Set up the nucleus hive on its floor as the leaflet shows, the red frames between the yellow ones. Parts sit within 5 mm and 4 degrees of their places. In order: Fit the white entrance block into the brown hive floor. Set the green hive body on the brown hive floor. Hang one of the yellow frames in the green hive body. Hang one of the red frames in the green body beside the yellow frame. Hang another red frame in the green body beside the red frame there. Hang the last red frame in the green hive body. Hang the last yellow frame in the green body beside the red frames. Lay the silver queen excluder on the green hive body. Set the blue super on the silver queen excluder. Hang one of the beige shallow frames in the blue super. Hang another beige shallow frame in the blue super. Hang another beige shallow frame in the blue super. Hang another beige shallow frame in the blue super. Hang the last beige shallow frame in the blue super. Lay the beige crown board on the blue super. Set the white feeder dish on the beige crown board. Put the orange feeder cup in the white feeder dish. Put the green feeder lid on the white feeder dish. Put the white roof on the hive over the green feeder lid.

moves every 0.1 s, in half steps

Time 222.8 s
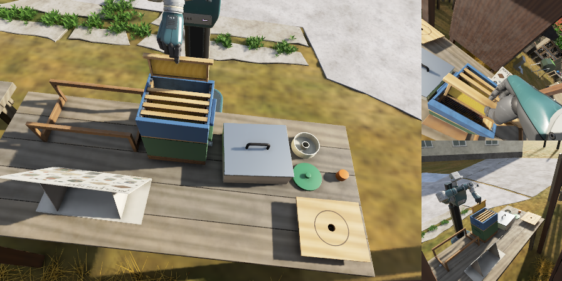C560 R479654415500600500490500400006t515532624i516559626m507545562r489543556l478542551e403613467

R505522503
R501504502500500500500
hold
hold
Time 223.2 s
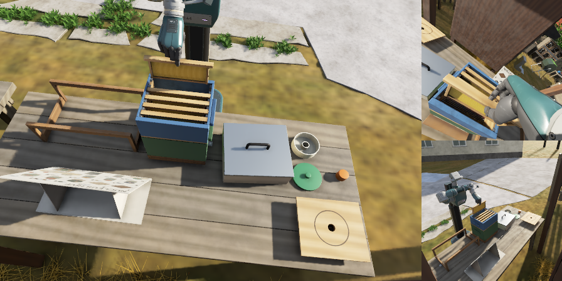C560 R479655415501600500490500400006t515532624i516559626m507545562r489543556l478542551e402614466

R501524502
R501552502500502500500
R501584502
R501598502
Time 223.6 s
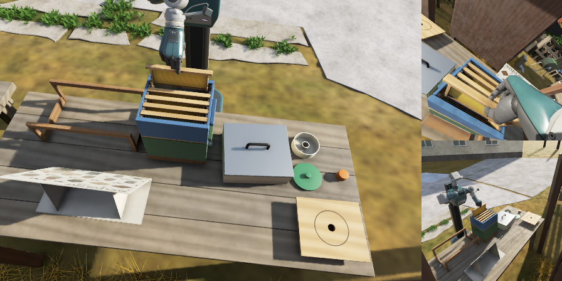C560 R479667415501600500489500401006t515532624i516559626m507545562r489543556l478542551e402618464

R503598503e493538482
R503582503e497530487
R503556503
R503536503
